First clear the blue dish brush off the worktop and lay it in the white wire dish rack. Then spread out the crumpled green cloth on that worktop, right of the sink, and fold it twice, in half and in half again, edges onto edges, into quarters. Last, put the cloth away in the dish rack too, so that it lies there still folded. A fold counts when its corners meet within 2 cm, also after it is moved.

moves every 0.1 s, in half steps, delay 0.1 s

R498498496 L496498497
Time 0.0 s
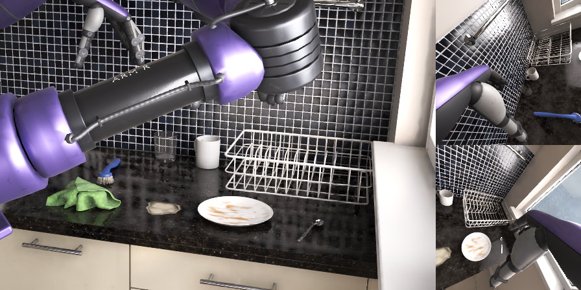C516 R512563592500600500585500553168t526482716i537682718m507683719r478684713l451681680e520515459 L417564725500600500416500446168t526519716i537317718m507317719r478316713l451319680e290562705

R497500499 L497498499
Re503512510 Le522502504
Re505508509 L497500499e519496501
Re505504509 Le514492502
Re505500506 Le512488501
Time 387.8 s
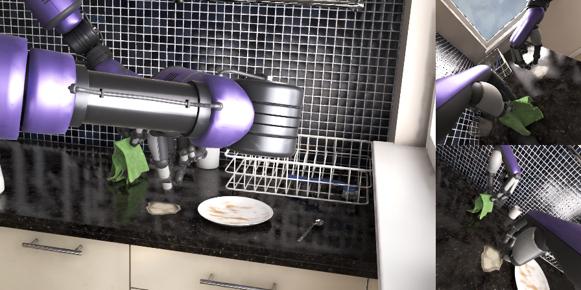C516 R474629633503598518522481596022t526558718i541606719m511607719r483570616l462568604e518547478 L442616686508600498403508522000t525434718i542411719m510408719r482425598l461426589e322456681

L491504500499500494500
L486510503498500488500
L476514506497498486500
L476512506497498486500
L477510503496500488500
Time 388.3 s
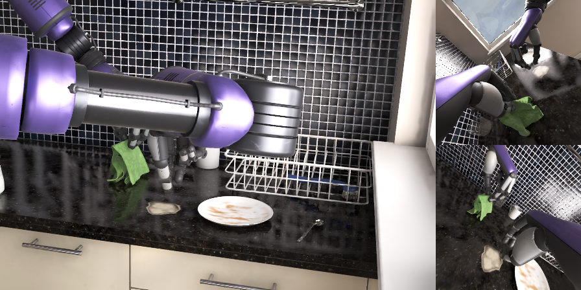C516 R474629634503598518522481596022t526558718i541606719m511607719r483570616l462568604e518547478 L439618687517599497404517522000t525433718i542411719m510408720r482425598l461426589e307468689

L475510504495500491500
L474510507496500493500
L474510507497500495500
L483504502
L493500499500500500500
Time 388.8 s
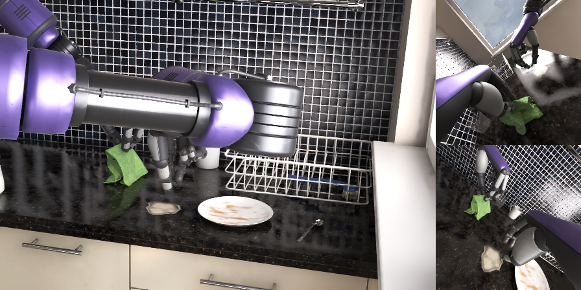C516 R474629634503598518522481596022t526558718i541606719m511607719r483570616l462568604e518547477 L434621688523597494405524522000t525433718i542411719m510407720r482425598l461426589e294478693

hold
hold
hold
L499504498501500506500
L504512498504500512500
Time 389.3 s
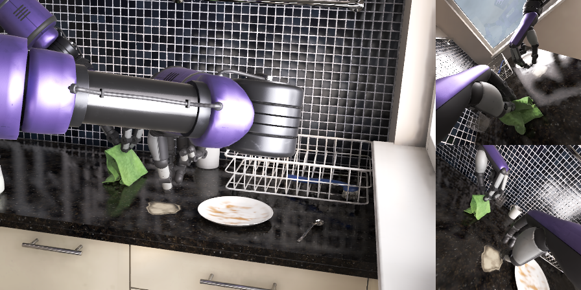C516 R474629633503598518522481596022t526558718i541606719m511607719r483570616l462568604e518547477 L434622687521598494405522522000t525433718i542411719m510407720r482425598l461426589e297476693

L510516497506500515500
L509516495504500516500
L509516495504500516500
L512516496505498513500
L512514496506498511500
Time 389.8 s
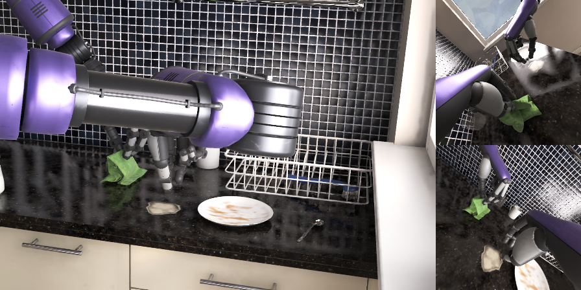C516 R474629633503598518522481596022t526558718i541606719m511607719r483570616l462568604e518547478 L437627687507600497403507522000t525434718i542411719m510408719r482425598l461426589e319466687

L507510496505500509500
L501504497
hold
hold
hold
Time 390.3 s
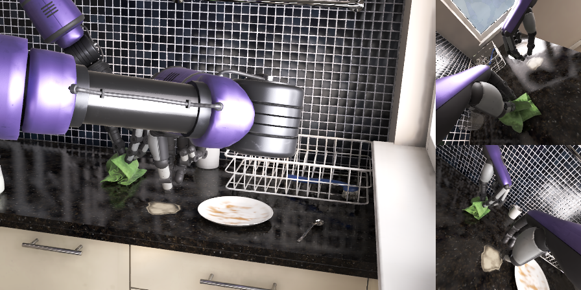C516 R474629633503598518522481596022t526558718i541606719m511607719r483570616l462568604e518547477 L437629687503600499403503522000t525434718i542411719m510408719r482425598l461426589e326463685

hold
R494498519501500502500 L493496499500500496500
R487498540503500505500 L488496502499500489500
R480500560504500507500 L480498506496500484500
R478500570506502508500 L478500505495500482500
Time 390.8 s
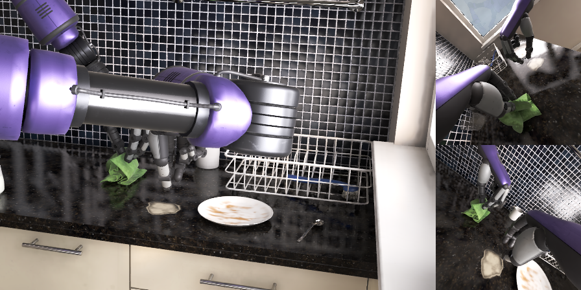C516 R472630641499598519522481596022t526558718i541606719m511606719r483570616l462568604e515548483 L436629687509600498403510522000t525434718i542411719m510408719r482425598l461426589e315469690

R480500574509502509500 L479498504494500480500
R482498573510502511500 L479496504494500480500
R480496574512502510500 L477498503494500480500
R478496575512502510500 L477500503493500481500
R477498573514502509500 L478498505493500481500
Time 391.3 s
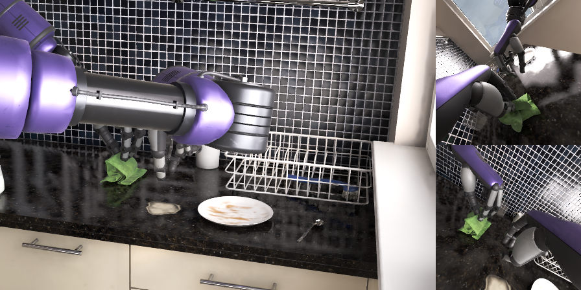C516 R466630662489597523524480595022t526558718i541606719m511606719r483570616l462568604e507551497 L433628687527596494406528522000t525433718i542411719m510407720r482425598l461426589e288490697

R476500571514502509500 L477498508494500480500
R469506566512504510500 L476498506495500482500m500512494
R461508563512504510500 L476500506496498484500
R454510558511504508500 L476500506495500487500
R453512552511504508500 L476500506495500487500i496512496
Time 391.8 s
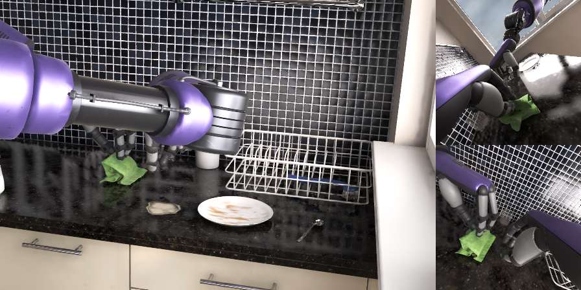C516 R457632681480594528527478594022t526558718i541606719m511607719r483570616l462568604e496556510 L429629688543590491412544520000t525433718i542410719m511407720r482425598l461426589e268510696

R459512542510504506500 L479496507496500488500
R470508529509502504500 L478496505496500493500
R482502514 L486494503t504475492
hold
hold
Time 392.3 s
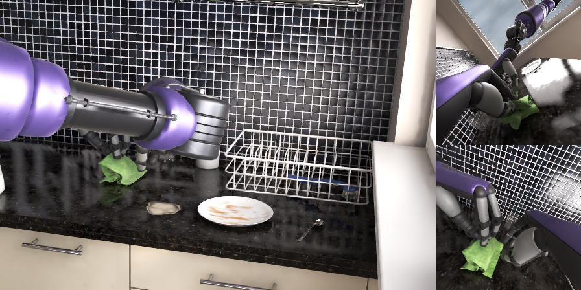C516 R451634688476592532529475593022t526558718i541606719m511607719r483570616l462568604e490561515 L427629689549586489416550519000t525433718i542411720m511407720r482425598l461426589e262517695

hold
hold
Li496513495
L493494499
R494500497
L493494499
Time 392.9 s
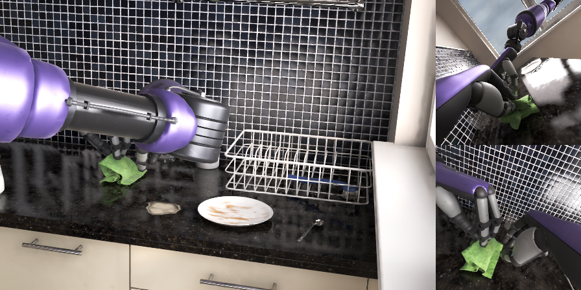C516 R451634688476592533529475592022t526558718i541606719m511607719r483570616l462568604e490562515 L427629689548587489415550519000t525433718i542411720m511407720r482425598l461426589e263517695

hold
hold
R488506502
R480512508
R476514510
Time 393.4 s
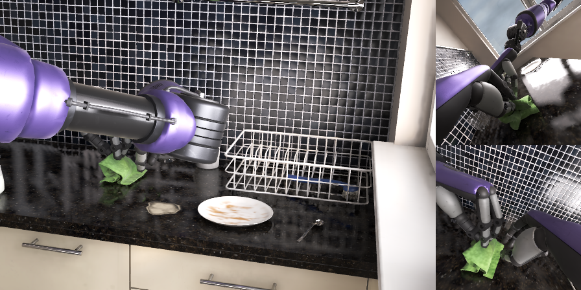C516 R448636689476592532529475592022t526558718i541606719m511607719r483570616l462568604e488562516 L428629689548587489415550519000t525433718i542411720m511407720r482425598l461426589e263517695

R481512507
R486512503
R491514500
R495514498
R494512497
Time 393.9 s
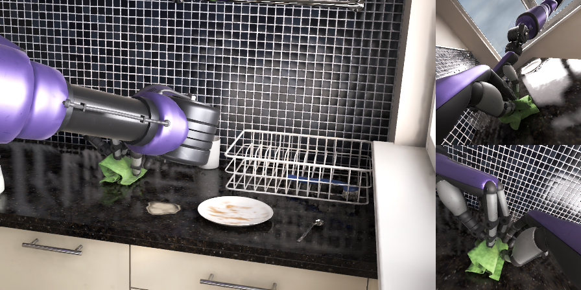C516 R446640691476592532529475592022t526558718i541606719m511607719r483570616l462568604e485564518 L428629689548587489415550519000t525433718i542411720m511407720r482425598l461426589e263517695

hold
hold
hold
hold
hold
R510500493t499499499 L502494499502500504500
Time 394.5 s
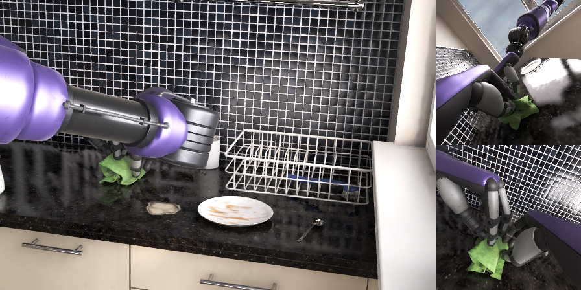C516 R446640691476592533529475592022t527558718i541606719m511607719r483570616l462568604e485565518 L428629689548587489415550519000t525433718i542411720m511407720r482425598l461426589e263517695

R522500491 L514496497504500507500
R530500489t499498500 L521498493502500508500
R532502488 L520498492502500508500
R528500488e502504499 L520498494504498507500
R524500490 L521498493503498505500
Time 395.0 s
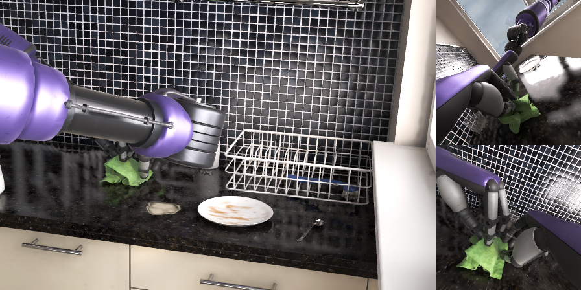C516 R454640689476591533529474592022t526558717i541606719m511607719r483570616l462568604e488565515 L434630688542590490412543520000t525433718i542411720m511407720r482425598l461426589e274509698

R528502490 L523500492503500505500m499513494
R530500489 L526498493502500504500
R528500488 L526498493502500504500
R526500489 L525500491502500504500
R528500488 L525500491504500503500
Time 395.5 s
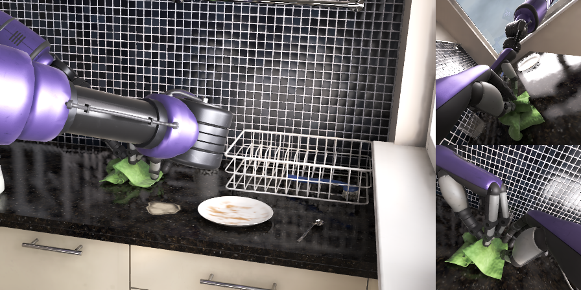C516 R462640687476591533529474592022t526558717i541606719m511607719r483570616l462568604e491563512 L441631686536593491410537521000t525433718i542411720m512408720r482425598l461426589e286505700

R528502488 L526500493505498504500
R526500489 L524498494502498504500
R519500490 L521496493502500504500
R511500492 L510498497
Rt499499501 Lt504474491
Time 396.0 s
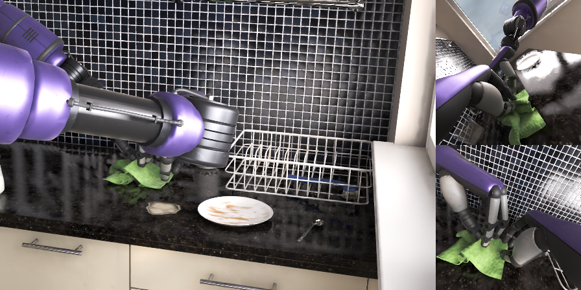C516 R469641686476591533529475592022t527558717i541606719m511607719r483570616l462568604e494562510 L448632684532595492408533521000t525433718i542411720m512408720r482425598l461426589e296501701

hold
hold
L497498499
hold
hold
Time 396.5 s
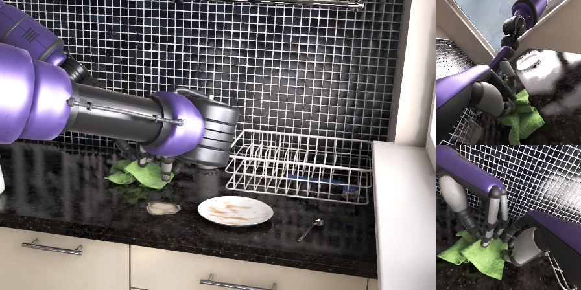C516 R469640686476591533529475592022t526558718i541606719m511607719r483570616l462568604e494562510 L447632684532594492408533521000t525433718i542411720m512408720r482425598l461426589e294502701

R504500495497500495500t499499500 L506500499
R514500493496500488500 L518504495
R520500492495500487500 L523508492
R519500490495500487500 L521510493
R520498492495500487500e485506515 L519508493
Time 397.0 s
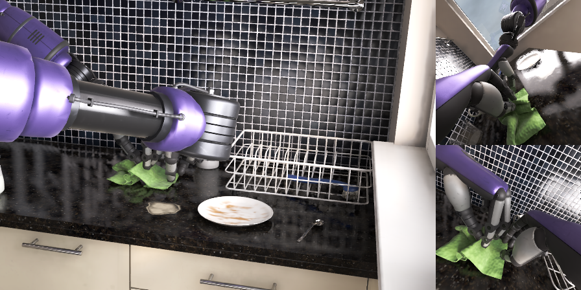C516 R475641685484594530527475593022t526558718i541606719m511607719r483570616l462568604e494559511 L452634683532595492408533521000t525433718i542411720m512408720r482425598l461426589e300504702

R519500493494498485500e481518515 L519508493502498499500
R520502492493498486500e480510517 L518512495501498502500
R520500492494500485500t499499499 L518512495501500502500
R519498493495500487500 L515508494
R512500494496500488500 L511508494503500501500
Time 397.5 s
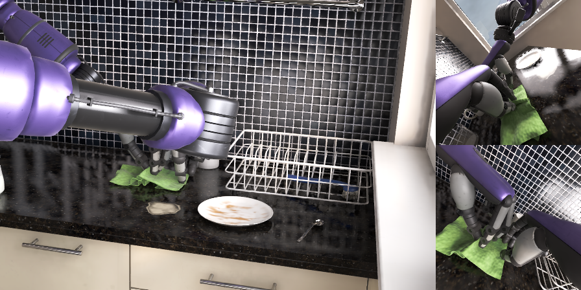C516 R482641683496597525524476594022t526558717i541606719m511607719r483570616l462568604e494558512 L458638682530595492407531521000t525433718i542411720m512408720r482425598l461426589e307505702

R506500495 L504504498
R500500496498500496500t499499501
hold
R496498497
hold
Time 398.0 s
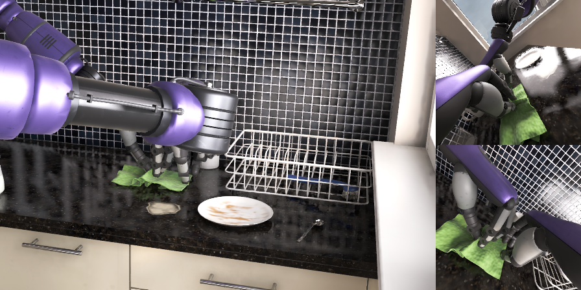C516 R483641683500597524523477595022t526558718i541606719m511607719r483570616l462568604e493557513 L458638682529595493407530521000t525433718i542411720m512408720r482425598l461426589e308506703

hold
Rt500499500 Lt503478492i497509496m498510494r500500501l501501501
Lt502491496i499498499m499499497r500504505l502503506
Lt502507499i500485500m499487499r500504511l502504511
Lt502513500i500483501m500483500r500502509l501504512
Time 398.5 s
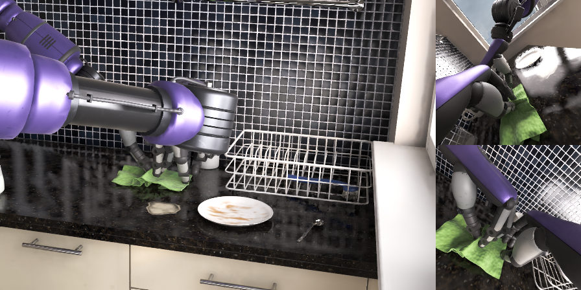C516 R483641683500597524523477595022t526558717i541606719m511607719r483570616l462568604e493557513 L458638682530595493407530521002t525433717i542406720m511403718r482429604l462430595e307507703

Rt500499501 Lt501516501i499483501m500484501r500501505
Lt500509501i500490500m500492501r500500504l501501504
Lt500502500i500496499m500499500l501500503
Lr500500504
Lr500500504
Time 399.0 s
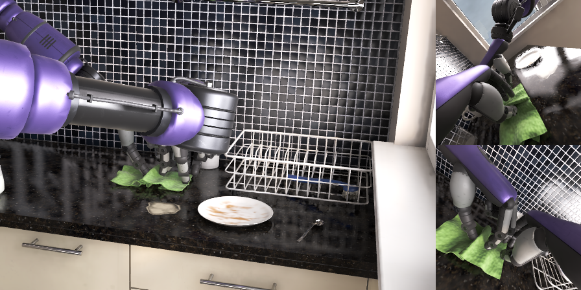C516 R483641683500597524523477595022t526558718i541606719m511607719r483570616l462568604e493557513 L458638682530595493407530521031t526447718i541390719m511389719r482429612l463432604e308506703

Rt500498500
hold
hold
hold
R497488495t500491500i500507500m500507500 L502498495501500506500
R497480495t500486500i500510500m500510500 L503496496502500512500
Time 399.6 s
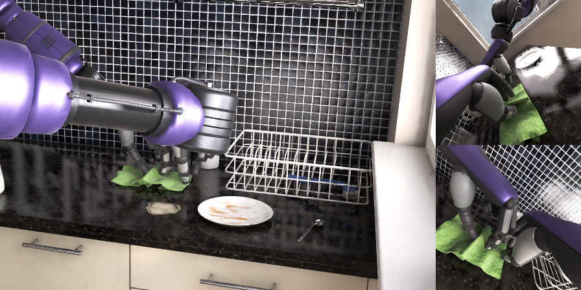C516 R483640683500597524523477595025t526556718i541607719m511608719r483570616l462568604e494556512 L458639682528596493407529521030t526446717i541390719m511390719r483429615l463432605e309505702

R498472492t500487500 L505494497506500520500
R495470491t500496500 L505494497506500524500
R493470481t500502500 L504498498508500523500e645406449
R492474463497500499500 L502500499506500520500
R493480447496500497500 L500504500507500517500
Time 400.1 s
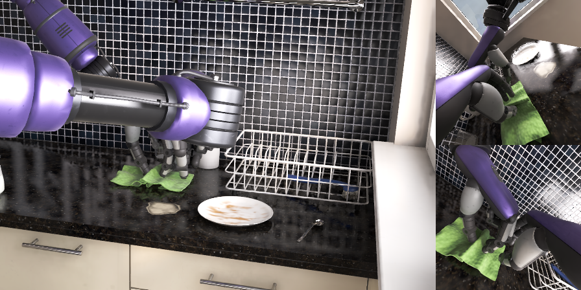C516 R483633679500597524523476594043t526547718i541616719m511616719r483570616l462568604e498553509 L459639681512599496403512522030t526446717i541390719m511390719r483429615l463432605e332483694

R491484439495498498500 L503502501506498511500
R491492435490498498500 L501504497505500509500
R488492434i500494499 L497510504504498507500
R485486433493496499500i499486498 L498512510500494509500
R484482430493494499500i499477497 L497516515498490513500e587494468
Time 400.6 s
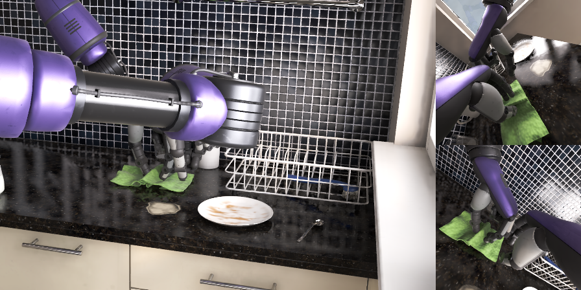C516 R483630663504598520525480595051t526547718i542633721m511616719r483570616l462568604e507549498 L459640680506600502404505527029t526446717i541390719m513391719r483429615l463432605e341478689

R478484437495492498500i499474496 L503512514
R491494453i500496499 L499510498496494509500e576498474
R496502471i500504501 Le554506483
R495502487494498501500 Le542510489
Ri500504501 Le537514492
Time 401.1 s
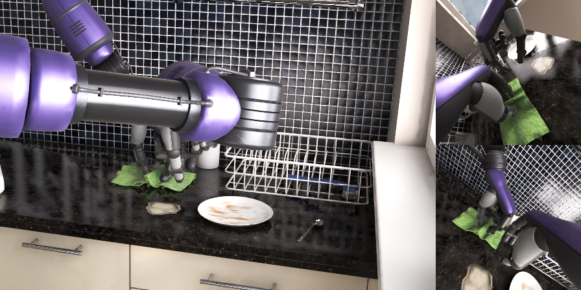C516 R481628652505598519522481596042t526547718i541614719m511616719r483570616l462568604e512548491 L460641682501600500402501522030t526446717i541390719m511390719r483429615l463432605e347476686

Le537516494
L496504500501500502500e537516494
hold
R499498498 Li500501501m500499501
hold
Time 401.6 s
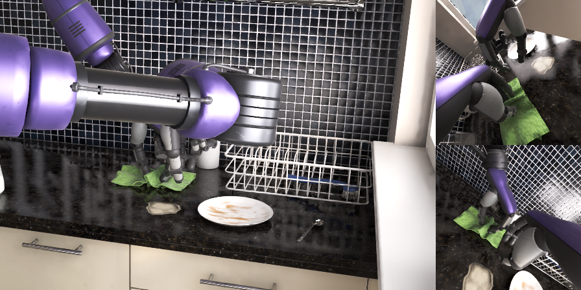C516 R481628652504598517522482596042t526548718i541616719m511616719r483570616l462568604e511547491 L460641682500600500402500522030t526446717i541390719m511390719r483429615l463432605e348475686

Li500501500
R499498498 Lt500500501
hold
hold
L492502497500506500500t500505500i500495500m500495500
L488502495500510500500t500515499i500485499m500485500
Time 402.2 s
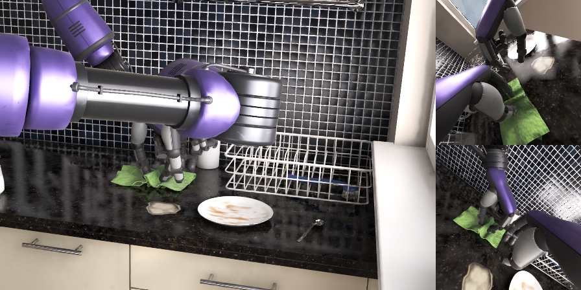C516 R481628652504598517522482596042t526548718i541616719m511616719r483570616l462568604e511547491 L460641682501600500403501522029t526446718i541391720m511390719r483429615l463432605e347475686

L487504496501514502500t500524499i500477499m501477500
L486502494501514502500t500523499i500477499m501478500
L488502495500514500500t500516499i500484500m500484500e534518496
L487502496500512500500e531522499
L487502496498512501500t500491500i500499501m500501500l500500499e531522499
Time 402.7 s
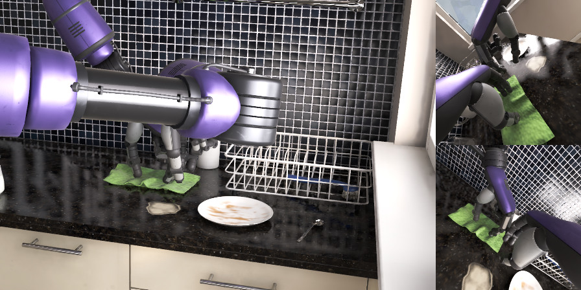C516 R481628652504598517522482596042t526548718i541616719m511616719r483570616l462568604e511547491 L457642681501600500406501534082t526472717i541364718m511364719r483429615l463432605e347475686

L487500496499512503500t501479499i500508500m500510499r500500496l500499496e531522499
L487502496501512502500t501471497i499513499m500514498r500500495l501499495
L487502496500512500500t502475496i499513499m499513498r500500495
L488502495500512500500r500499495l501499496e526526502
L489500497500510500500t500496500i500504500r500499495l501499496e524526503
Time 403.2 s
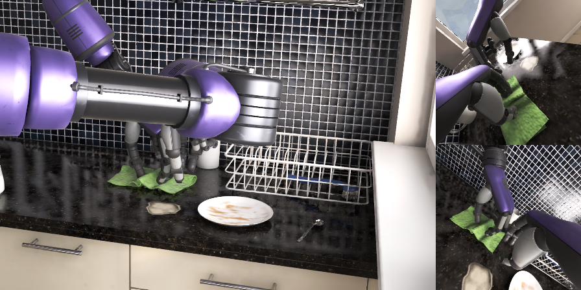C516 R481628652504598517522482596042t526548718i541616719m511616719r483570616l462568604e511547491 L454642680501600500411501545040t528443714i540375718m511377717r483429610l463431600e346477687

Lt499504502i501501501m500501501r500499495l501499496e527520500
Lt499507503i501500501r500499495l500499496
Lt499507503r500499495l500499496
Lm501500501r499499495l500499496
Lt500504501r499498498
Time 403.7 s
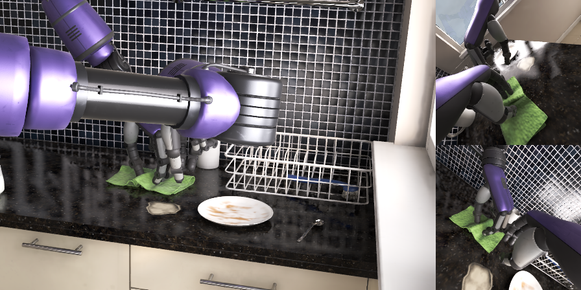C516 R481628652504598517522482596042t526548718i541616719m511616719r483570616l462568604e511547491 L454642680501600500412501548043t527447716i541377719m510379718r483428602l462428593e346477688

Lr499499502l501501501
Lt500503501i500499501m500499501l501501503
L496500497t500512501i500493501m500492501r500501506l502503504e528524501
L495500496t500523501i500485501m500483501r500502508l502504506e522526504
L493500495t500527500i500482500m500481500r500501506l501502509e521526505
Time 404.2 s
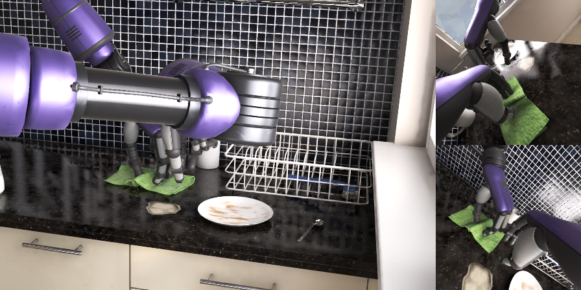C516 R481628652504598517522482596042t526548718i541616719m511616719r483570616l462568604e511547491 L454642679500600500412501548054t527455718i541374720m511375719r483428605l463430595e345478688

L493500495t500522500i501485500m500484500e520522503
L493500495t500516499i501490499m500489500r500500504l500499505e522522502
L493502495t500511499i501494499m500493500e525520500
L495500494t500507500r500500504e527518500
L495500494i500498500r500501503e529518499
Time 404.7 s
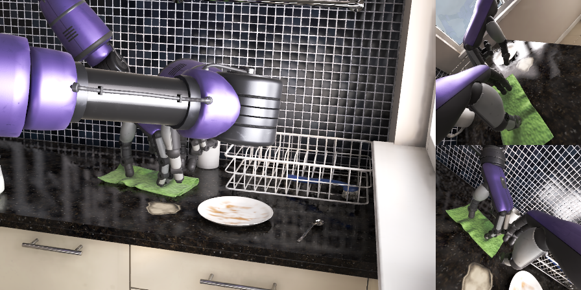C516 R481628652504598517522482596042t526548718i541616719m511616719r483570616l462568604e511547491 L453642678501600500412501548100t526482717i542356719m511356719r483429613l463432604e343478689

L495500494t500496501i500500501m500499501e529518499
L494500497t501488500i499504501m500503500r500500498l500500497e527518500
Lt501480499i499509500m500507499r500500495l501500495e529516499
Lt501476498i499512500m500511499r500500495l501499495
L497500499t501483498i500510499r500500495l502499496
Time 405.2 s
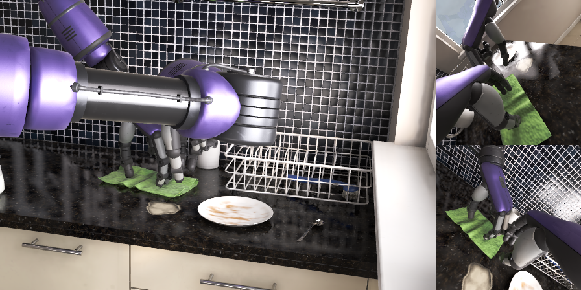C516 R481628652504598517522482596042t526548718i541616719m511616719r483570616l462568604e511547491 L452642677501600500412501548083t527469717i541361719m511359718r483430612l463431601e343478689

L497500499t500493500i500506500m500507500r500499495l501499496
Lt500501501i500504500r500499495l501499496
Lt499503501r500499495l500499496
Li500503500m500502501r499499495l500499496
Lm500502501l500499496
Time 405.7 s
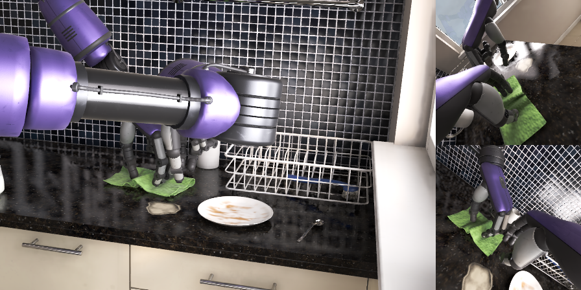C516 R481628652504598517522482596042t526548718i541616719m511616719r483570616l462568604e511547491 L452642677501600500412501548065t527460717i541369719m511368718r483429605l463429594e343478689

Lr499498498l500499499
Lt500502501r500498501l501500502
L496484500r500499504l501501504
L494466501r500500505l501502505e519492490
R497498499 L489452506t500501500r500501505l501502505e509486491
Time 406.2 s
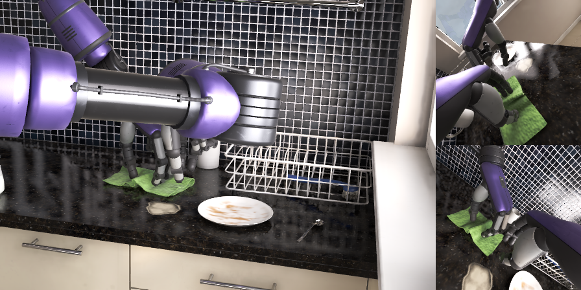C516 R481628652504598517522482596042t526548718i541616719m511616719r483570616l462568604e511547491 L452640678501600500412501548065t527462718i541371719m511370719r483428605l462429595e341475688

R496496502 L484452508501496502500t500509500i501495500m500496500r500502509l501502508e502488495
R497498504 L483464511501486502500t500516500i501487500m500488500r500501508
R497500504 L482480514499476503500r500500504l500500503
R499500503500500500500 L480486517499470503500r500500502l500500502
R500498504 L477484521500466500500l500500501
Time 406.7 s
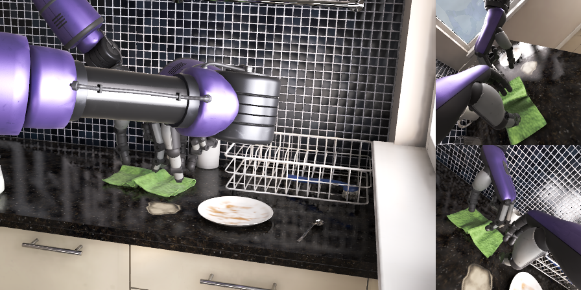C516 R481628653504598517522483596042t526548718i541616719m511616719r483570616l462568604e511546493 L448631681501600500407501535092t526477718i542359719m511359719r483429614l463431603e333468687

R497496506 L472484524500464500500
R496496509 L472488524501466502500
R498498513 L475490525501466502500
R501500515500500500500 L479490525501466502500
R499500519498500501500 L481494524500466504500
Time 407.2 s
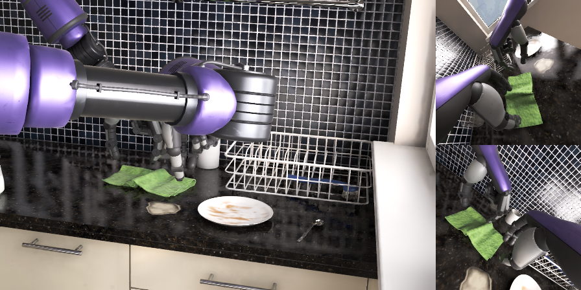C516 R481628656504599516522483596042t526548718i541616719m511616719r483570616l462568604e509546496 L442628687502600500400502501094t526478718i542358719m511358719r483430616l463432604e324464686

R498496522496498500500 L485496519500466504500
R499498523494498501500 L489500517502466504500
R500498527494498501500 L489502517503464501500
R500498530494498501500 L490502519501464502500e541508497
R498498530493498499500 L490504519501466502500e539514502
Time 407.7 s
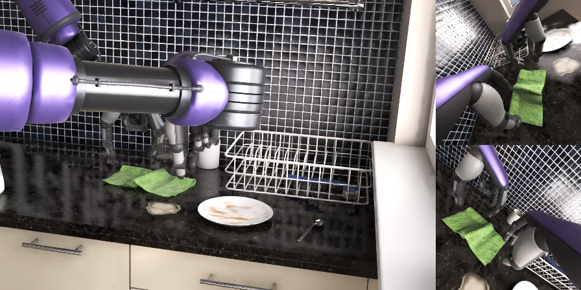C516 R482629663501600510519490598042t526548718i541616719m511616719r483570616l462568604e503542505 L439628692501600500406501467094t526478718i542358719m511358719r483430616l463432604e323462685

R498498530495498498500 L490504516501466502500e535520507
R501498531496500500500 L490504516501466502500e529528512
R500498530496500500500 L490504516501468502500e526534516
R499498528497500499500 L491504514501472502500e525538518
R499500521499500498500 L494504510501478502500e524532517
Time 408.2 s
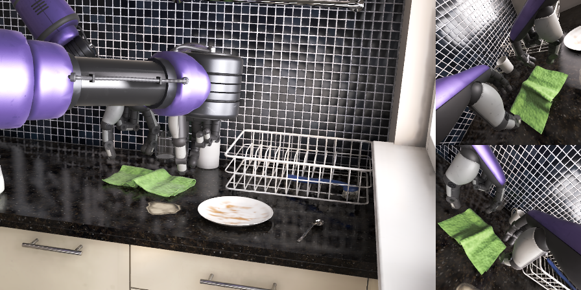C516 R482629671499600501517499599042t526548718i541616719m511616719r483570616l462568604e493541517 L437629698501600500422501438094t526478718i542358719m511358719r483430616l463432604e320469689

R499500512501500497500 L494502505501484502500e529528512
R497498504 L496500502
L497498499500500500500
R496496497502500499500
R498498496 L497498499
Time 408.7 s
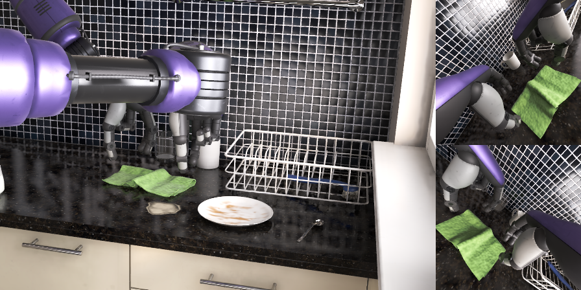C516 R482629674500600500517500599042t526548718i541616719m511616719r483570616l462568604e491541519 L436629699500600500429500430094t526478718i542358719m511358719r483430616l463432604e319473691

hold
Rt500498500i500503500m500502500 L497500499t500497500i500503500m500502500
R498502501t500496500i500504500m500504500 L500504500498500501500t500488500i500511500m500511500
R497508506498500501500 L500510500t500487500i500512500m500512500
R496514509496500500500m500502500 L503514501499500503500t500489500i500512500m500512500e545516504
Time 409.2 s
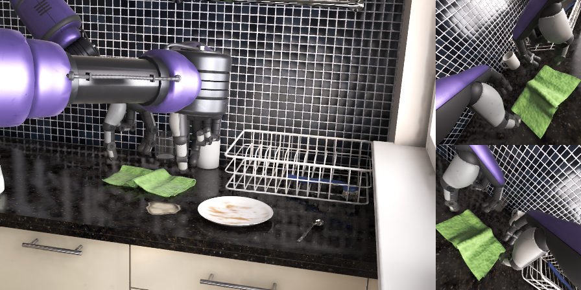C516 R482630675500600500517500599048t526545718i541619719m511619719r483570616l462568604e489542520 L437630699500600499428499430081t526472718i542365719m511364719r483430616l463432604e320473691

R497514508 L504514503499500503500t500491500i500511500m500511500e539524506
R497512506499500498500 L504512503498500501500t500492500i500504500m500505500e533524507
R497512504499502498500 L502512499498500501500t500498500i500504500m500505500e530528509
R497512506497502499500 L504510503498500501500t500497500e533526507
R495512507 L504514503r500500499l501500499e542518503
